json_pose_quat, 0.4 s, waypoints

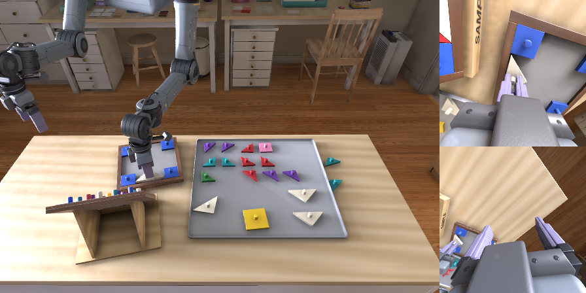R 581 -50 209, 0 0 -100, -16 -99 0, 94. L 488 315 47, 0 0 -100, -71 -70 0, 12. Camera 952 838 788, -64 -34 -69, -45 89 -1
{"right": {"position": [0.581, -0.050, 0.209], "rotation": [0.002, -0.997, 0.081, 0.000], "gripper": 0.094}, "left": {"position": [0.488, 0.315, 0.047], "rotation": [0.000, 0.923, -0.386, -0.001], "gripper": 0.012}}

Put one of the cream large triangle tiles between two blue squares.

{"left": {"position": [0.491, 0.317, 0.039], "gripper": 0.027}}
